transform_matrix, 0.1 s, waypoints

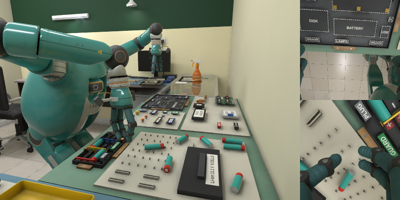R 453 -369 72, 11 -9 -99, -80 59 -14, 24, tips 0 -21 146, 12 20 147, -12 20 147. L 368 313 203, 0 0 -100, 0 -100 0, 126, tips 0 75 145, 12 -74 147, -12 -74 147. Base. Camera 702 -915 327, -29 93 -24, 96 29 -2
right matrix: -0.592 -0.798 0.112 0.453 -0.806 0.585 -0.093 -0.369 0.009 -0.145 -0.989 0.072; gripper: 0.024; thumb: 0.000 -0.021 0.146; index: 0.012 0.020 0.147; middle: -0.012 0.020 0.147
left matrix: 1.000 0.001 0.000 0.368 0.001 -1.000 0.001 0.313 0.000 -0.001 -1.000 0.203; gripper: 0.126; thumb: 0.000 0.075 0.145; index: 0.012 -0.074 0.147; middle: -0.012 -0.074 0.147
base: 0.000 0.000 0.000

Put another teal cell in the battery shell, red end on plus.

right matrix: -0.749 -0.657 0.085 0.477 -0.662 0.742 -0.103 -0.353 0.005 -0.133 -0.991 0.074; middle: -0.012 0.019 0.147
left matrix: 1.000 0.001 0.000 0.367 0.001 -1.000 0.000 0.312 0.000 0.000 -1.000 0.204
